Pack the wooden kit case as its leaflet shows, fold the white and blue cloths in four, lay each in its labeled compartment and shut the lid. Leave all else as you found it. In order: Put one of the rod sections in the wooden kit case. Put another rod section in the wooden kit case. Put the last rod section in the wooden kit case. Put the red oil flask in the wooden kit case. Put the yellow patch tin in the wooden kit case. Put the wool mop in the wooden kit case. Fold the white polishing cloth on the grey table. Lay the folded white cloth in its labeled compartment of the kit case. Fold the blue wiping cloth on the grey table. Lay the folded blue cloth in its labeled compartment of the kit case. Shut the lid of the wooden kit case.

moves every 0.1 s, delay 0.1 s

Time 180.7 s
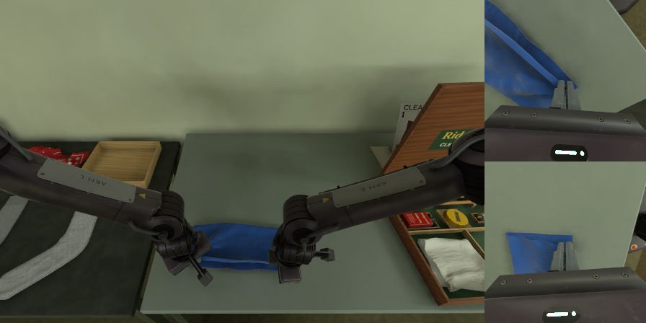C545 R528668313501598518502518402002e588555302 L468667316504598517419513443003e410547304 E500546

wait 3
R500500499500500500518 L500500499500500500517
hold
hold
R501499499
hold
hold
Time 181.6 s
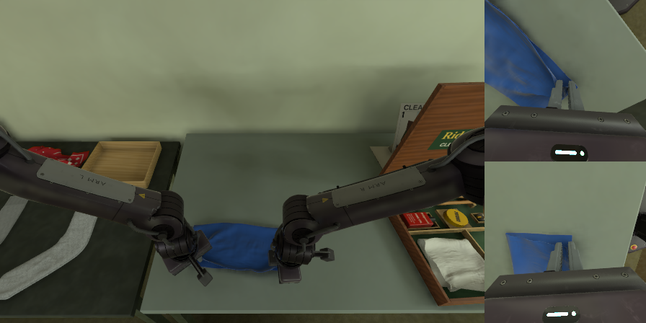C545 R528668313501598517502517402020e588555302 L468667316504599517419513443020e410548304 E500546

R500498499 L500498499
R501490498 L497492499501499502500
R503481497 L495485499500499503500
R503470495498500500500 L497475497499500502500
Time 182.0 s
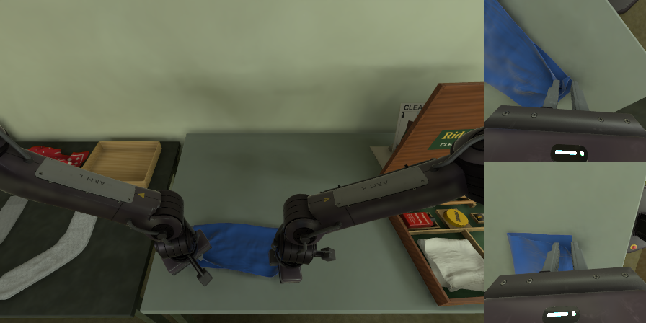C545 R529665312501598518502518402020e589552301 L467665316502598517419512442020e410545304 E500546

R500462494495500500540 L499468493497500501500
R496465499494495500540e501478498 L500466485493500500500
R492474504494488499540 L499469476490500500500
R488484509496484499540 L499480469491500501500
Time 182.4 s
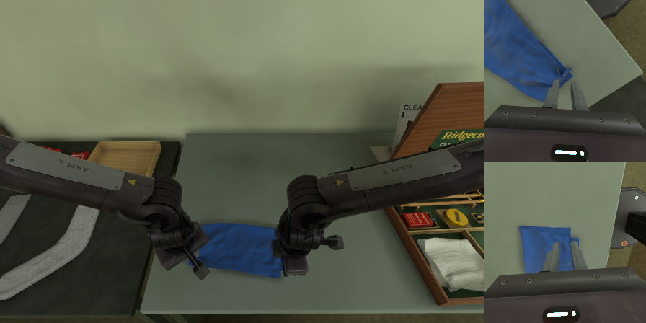C545 R528651312500599511508511401025e591543301 L466652312501600510419506442020e406537301 E500546

R487492511498483499537 L499492466493500501500
R488495511499483499500 L500497472496500500500
R488495511499483499500 L500498481497500500500e498505499
R487495511499483499500 L500499489e499506500
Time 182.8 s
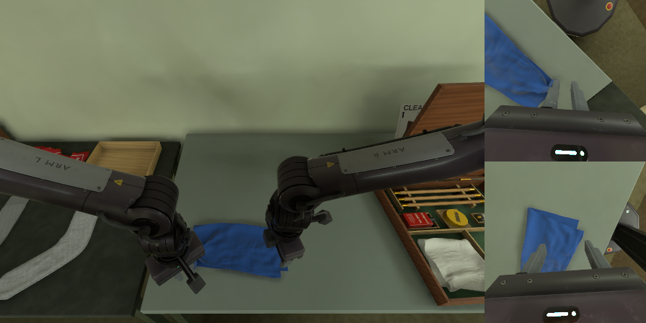C545 R523647317500600507533507406070e585541303 L466648300500600501419501442020e405537300 E500546

R487495511499482499500
R488495511499482499500
R488495510499483499500
R488494510500483499500e485491503
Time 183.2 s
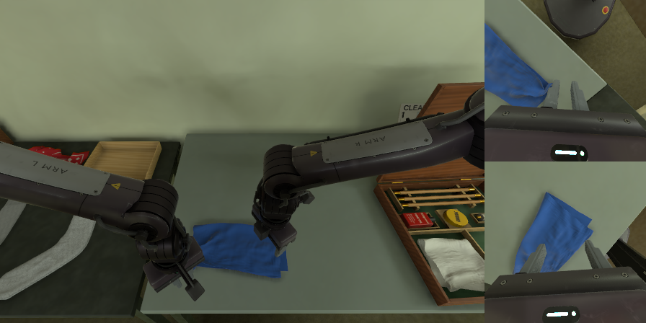C545 R517645322500600505558504419070e579539305 L465648298500600500419500442020e404537299 E500546

R489494511500483500500
R489495511499483500500
R488495511499483499500
R488495511499483499500
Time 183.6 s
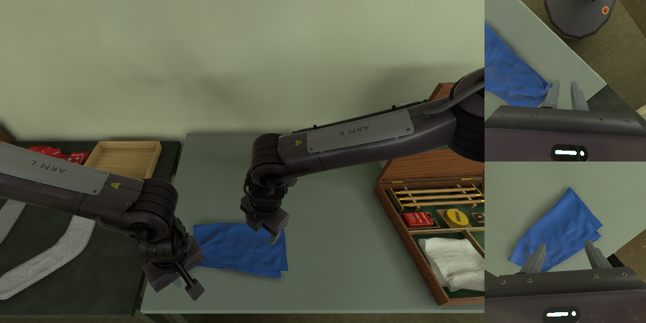C545 R512642327500600504577502437070e572535306 L465647298500600500419500442020e404537299 E500546

R488495510499482500500
R488495510499482500500
R489495511500483500500
R489494511500483500500
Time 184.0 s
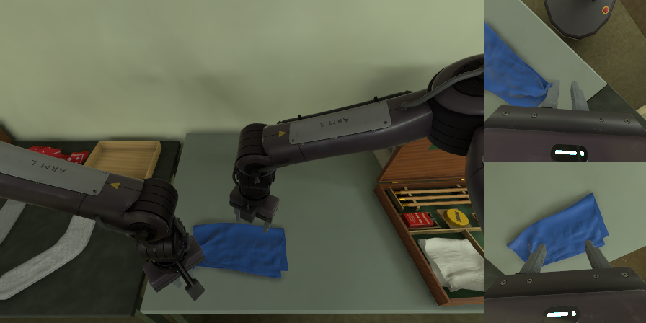C545 R506640333500600502592501460070e566533307 L466648298500600500419500442020e404537299 E500546

R489494510499483500500
R489495509499484500500
R490496509499486500500
R493497506500489500500e486497500
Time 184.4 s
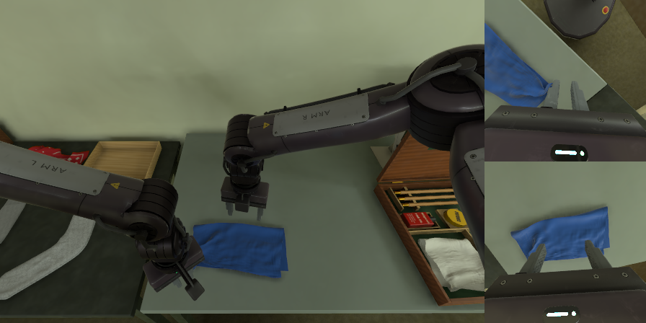C545 R501638337500600501599500484070e559532307 L466648298500600500419500442020e404537299 E500546

R496497503500493501500e491495499
R499498501500496501500e495499500
R500499500500499500500
hold
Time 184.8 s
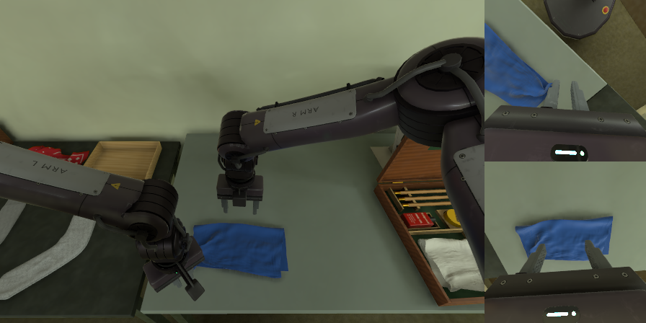C545 R500638339500600500600500494070e557531307 L466648298500600500419500442020e405537299 E500546

hold
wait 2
R502499499
R503499499 L502499499
hold
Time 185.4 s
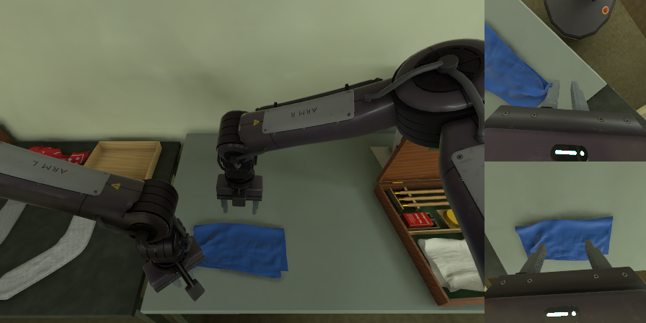C545 R500638340500600500600500493070e557531307 L466648298500600500419500442020e405537299 E500546

hold
L501500499
hold
R501504496
R501513492
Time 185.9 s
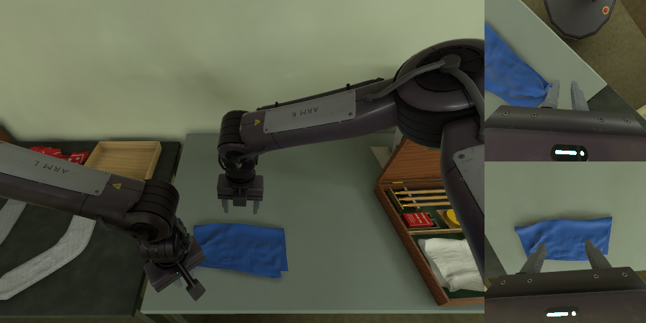C545 R500638340500600501600500493070e557531307 L466648298500600500419500442020e405537300 E500546

R500525487
R498538481500499500500
R498544479
R498544480
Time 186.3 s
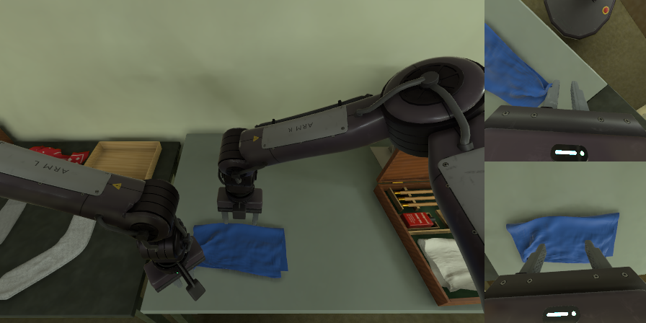C545 R499652333500600500600500494070e555541309 L466648298500600500419500442020e405537300 E500546

R499539483
R500529490
R500521496
R500516498
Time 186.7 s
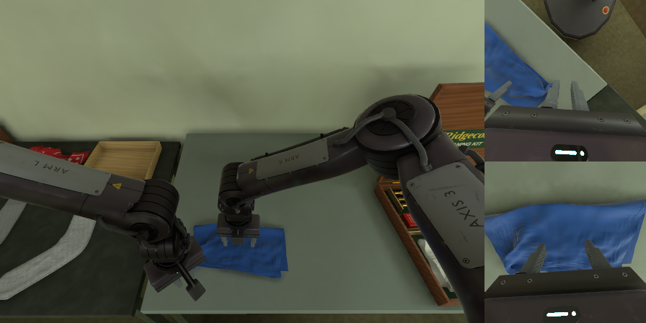C545 R498667328500600500600500494070e553550309 L466648298500600500419500442020e405537300 E500546

R501510498
R502505499
R502505499499500500490e495502501
R502505499499500500490
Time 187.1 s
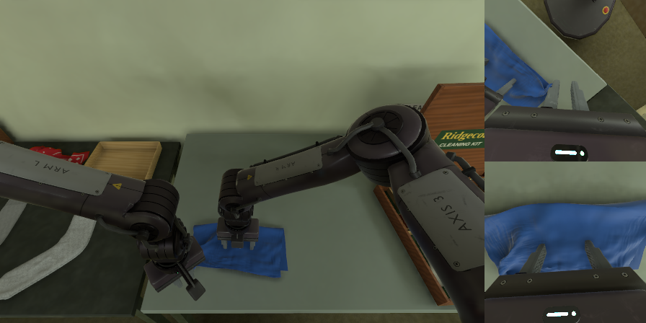C545 R498670329500600501600500494069e551551310 L466648298500600500419500442020e405538300 E500546

R502505498500500500490
hold
hold
hold
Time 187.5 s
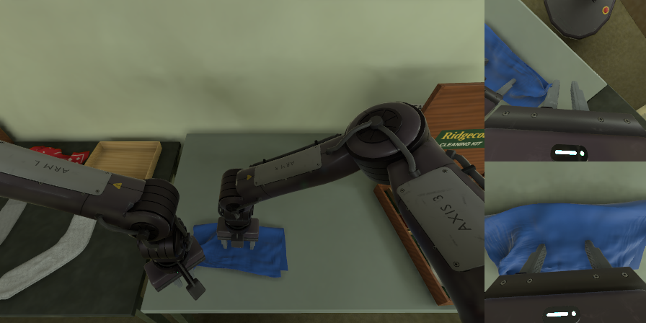C545 R498670328500600501600500494069e551551310 L466648299500600500419500442020e405537300 E500546

hold
R502505498499500500490
R502505498499500500490
R502505498500500500490
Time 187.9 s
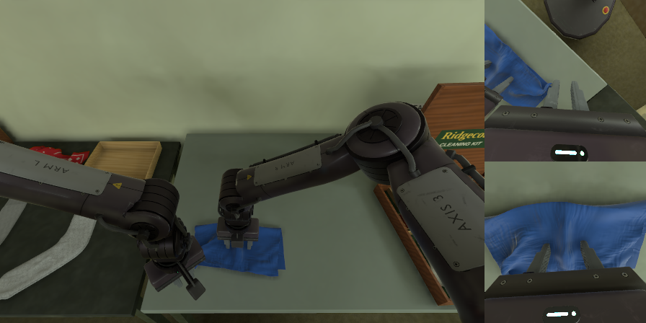C545 R498670328500600500600500494051e551551310 L466648299500600500419500442020e405537300 E500546

R502505498500500500490
R502505498500500500490
R502505498499500500490
R502505498499500500490
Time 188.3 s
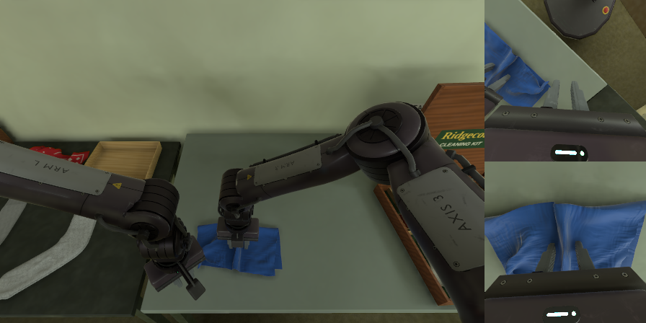C545 R498670329500600501600500494032e551551310 L466648299500600500419500442020e405537300 E500546

R502505498500500500490
R502505498500499500490
R502505498499499500490
R502505498499500500493
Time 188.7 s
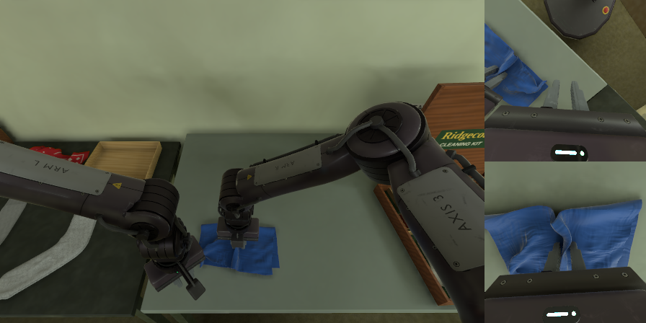C545 R498670329500600500600500495014e551551310 L466648299500600500419500442020e405537300 E500546

R502505498500500500493
hold
hold
hold
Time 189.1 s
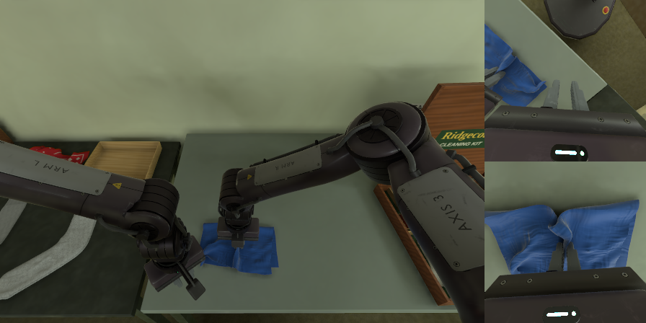C545 R498670329500600501600500495006e552551310 L466648298500600500419500442020e405537300 E500546

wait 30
R501496497
R501486497
R501476499500501500495
R501471499
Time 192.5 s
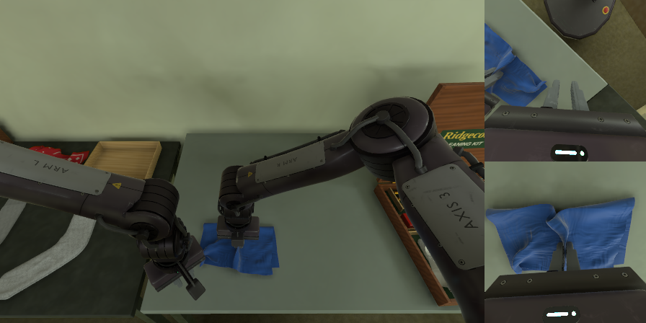C545 R498664327500600500600500494004e553547309 L466648298500600500419500442020e405537299 E500546

R501474499500500500500
R501481499
R501490499
hold
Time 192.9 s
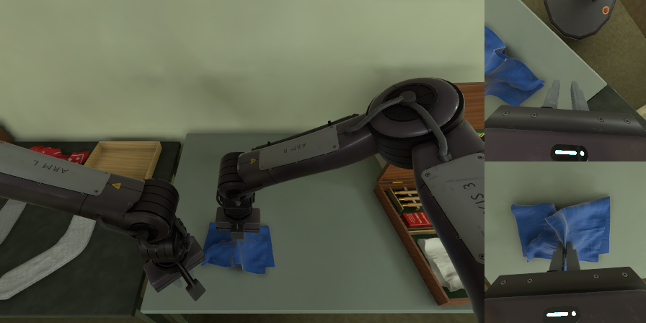C545 R498656328500600500600500494004e555542309 L466648298500600500419500442020e405537300 E500546

hold
hold
hold
hold
R501491498
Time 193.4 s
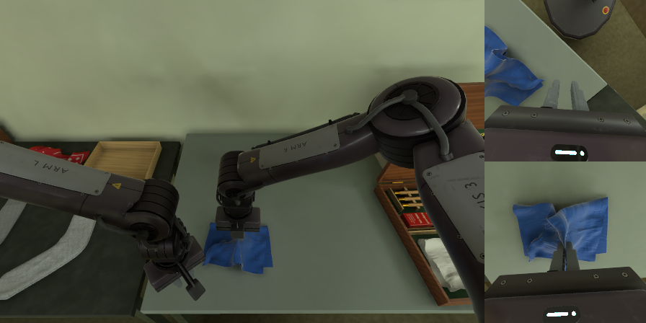C545 R498656328500600500600500494003e555542309 L466648298500600500419500442020e405537300 E500546

R501480499
R501467499
R502457499e508472494
R506454503
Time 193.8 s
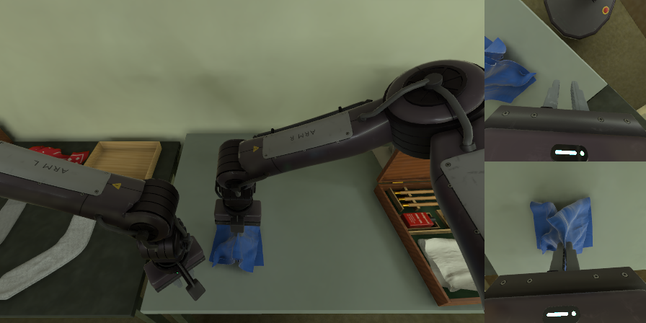C545 R498643328500600500600500494003e559533307 L466648298500600500419500442020e405537299 E500546

R512457509500499500500
R523469518499497501500
R532483525499497500500
R537493529500497500500
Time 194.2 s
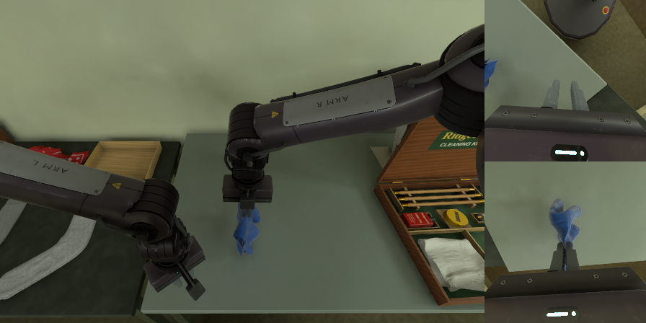C545 R507629335500600499600500497003e567525304 L466648298500600500419500442020e405537300 E500546

R537497530501496500500
R534499527501496500500
R529499522500497500500
R521499516500498500500e507507501
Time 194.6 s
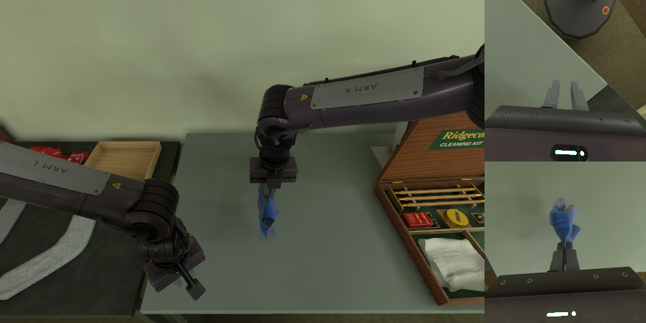C545 R522628347500600500600500503003e573524302 L466648298500600500419500442020e405537299 E500546

R514499510e505508502
R507500504
hold
hold
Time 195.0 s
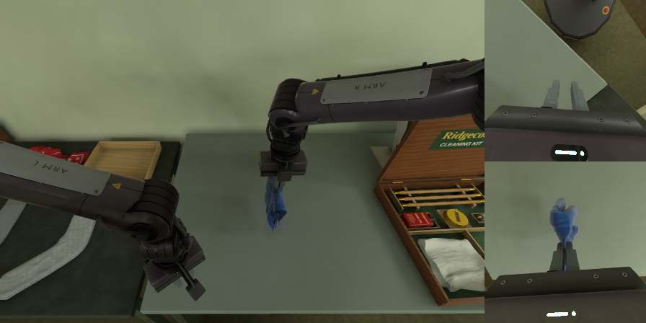C545 R526628350500600500600500503003e575526302 L466648298500600500419500442020e405537299 E500546

hold
R500499499500499500500
hold
hold
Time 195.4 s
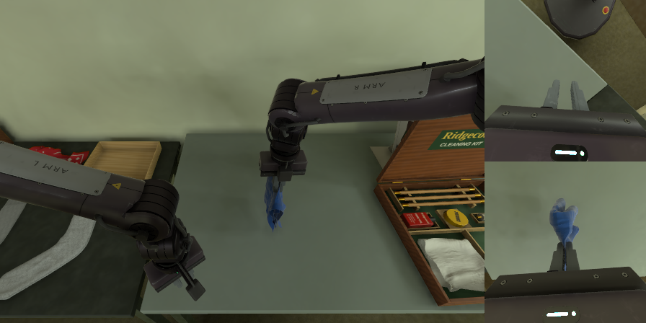C545 R526628350500600500600500504003e575526302 L466648298500600500419500442020e405537300 E500546

B499496500
B498490500
B496483500
B494477500
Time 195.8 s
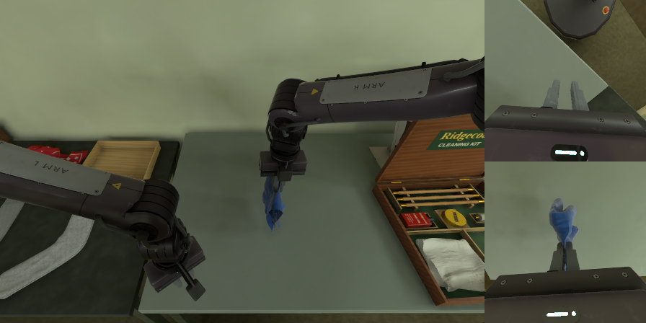C545 R526628350500600500600500504003e576526302 L466648298500600500419500442020e406537299 E500546

B492470500
B490463500
B489458499
B488454499
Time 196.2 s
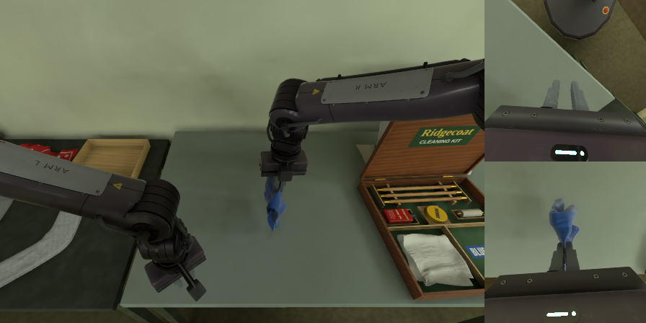C545 R526628350500600500600500504003e576526302 L466648298500600500419500442020e406537300 E500546

B487449500
B485444500
B485441500
B484439499
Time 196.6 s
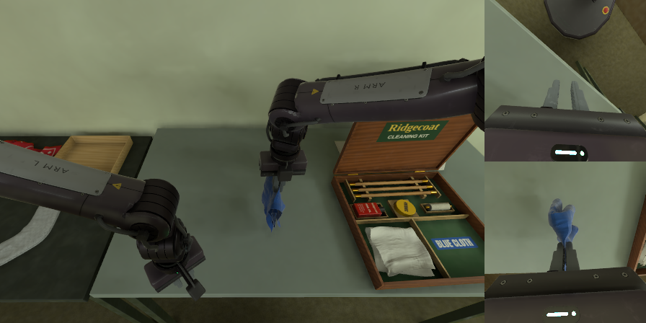C545 R526628350500600500600500504003e575526302 L466648298500600500419500442020e405537299 E500546

B483436499
B483435500
B483434500
B483435499
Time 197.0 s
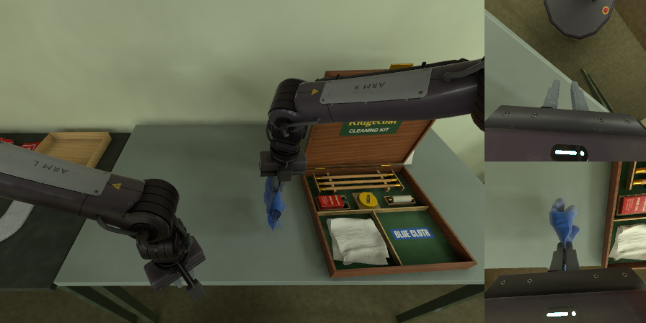C545 R526628350500600500600500504003e575526302 L466648298500600500419500442020e405537300 E500546

B483435499
B484437500
B484439500
B485442500
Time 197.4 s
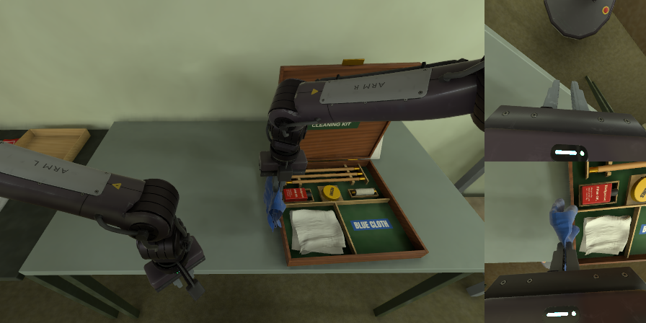C545 R526628350500600500600500504003e574526303 L466648298500600500419500442020e404537300 E500546

B486445500
B487449500
B488454499
B490460499
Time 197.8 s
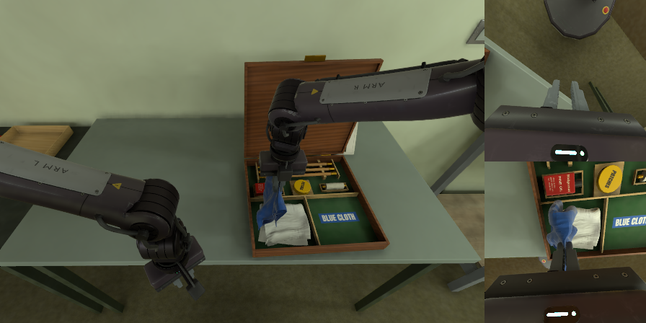C545 R525628351499600500600501504003e574526303 L465648298500600500419500442020e404537300 E500546

B491465500
B492471500
B494478500
B496485500
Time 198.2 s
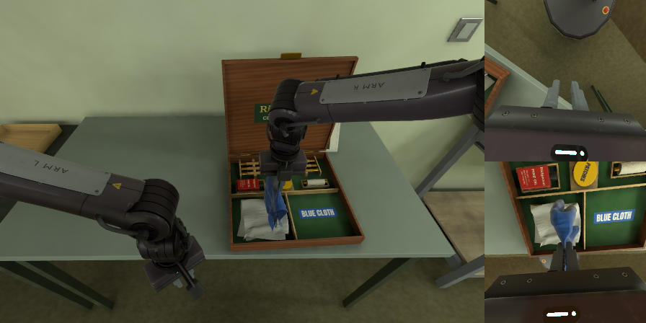C545 R525628351499600500600501504003e574526303 L465648298500600500419500442020e404537300 E500546

B498491500
hold
hold
hold
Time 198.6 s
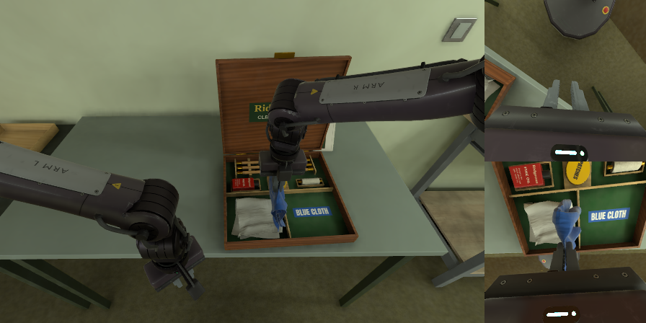C545 R526628351500600500600500504003e574526303 L466648298500600500419500442020e404537300 E500546

hold
hold
hold
hold
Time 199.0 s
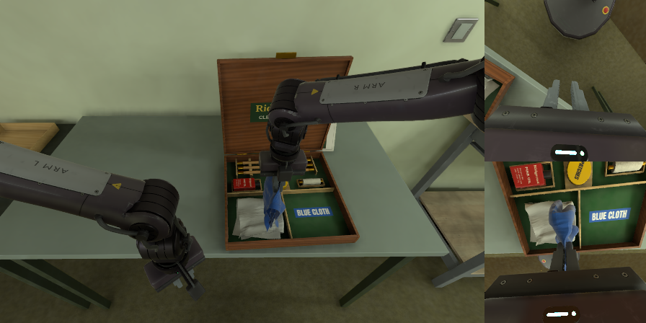C545 R526628350500600500600500504003e575526302 L466648298500600500419500442020e405537300 E500546

hold
hold
hold
hold
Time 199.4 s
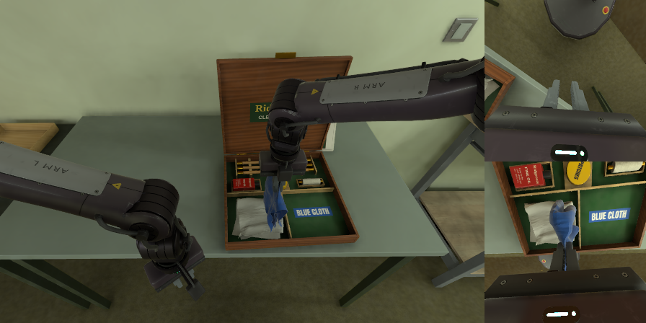C545 R526628350500600500600500504003e575526302 L466648298500600500419500442020e405537299 E500546

hold
hold
hold
hold
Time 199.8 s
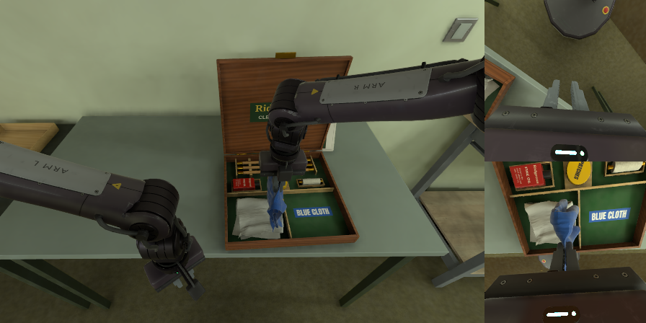C545 R526628350500600500600500504003e575526302 L466648298500600500419500442020e405537300 E500546

hold
R510501500
R521504501e513507499
R531506501e521513498
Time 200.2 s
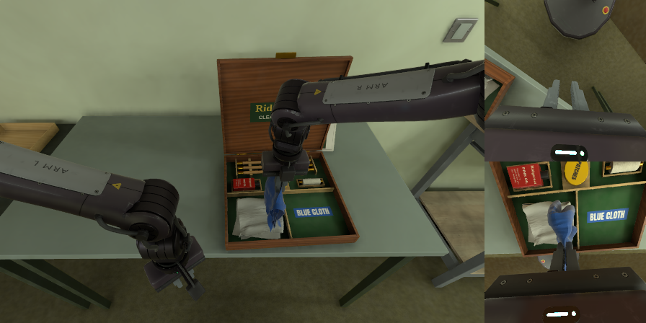C545 R530629351500600500600500504003e578527302 L466648298500600500419500442020e405537300 E500546

R537509502
R537512502500500502500e526515494
R534513502500500504500e527517493
R529516500500500506500
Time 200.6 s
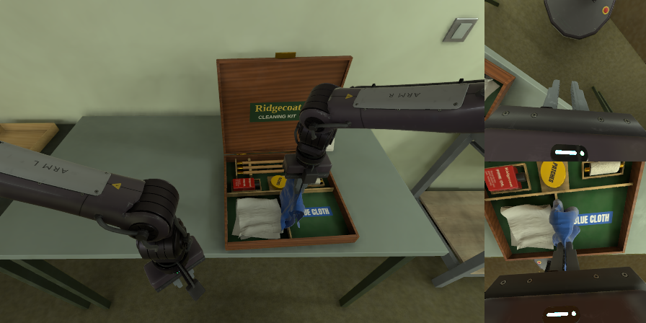C545 R545634352497600499600503504003e590533299 L466648298500600500419500442020e404537299 E500546

R524518500500500508500e524519491
R521519500500500509500e523524491
R520519500500500510500
R520519500500500510500
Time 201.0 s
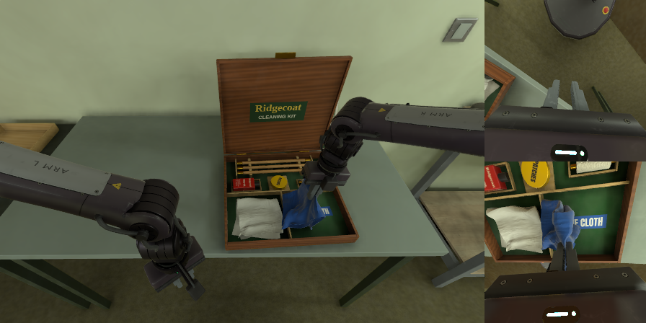C545 R555643352483599499598517504003e601541294 L466648298500600500419500442020e404537300 E500546

R520519500500500510500
R519519500500500510500
R519519500500500510500
R519519500500500510500
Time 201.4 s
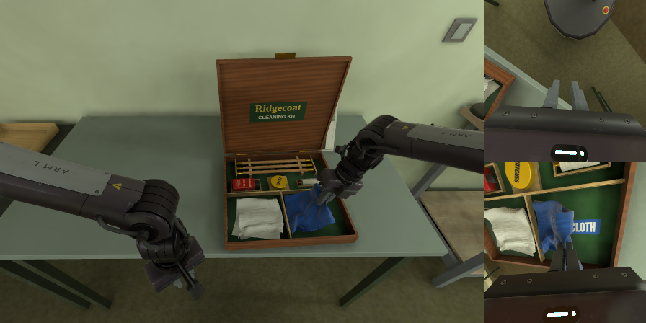C545 R564652353469595499595531504003e606548290 L466648298500600500419500442020e404537300 E500546

R520519500499500510500
R520518500499500510500
R519517500500501509500
R515514499500501508500
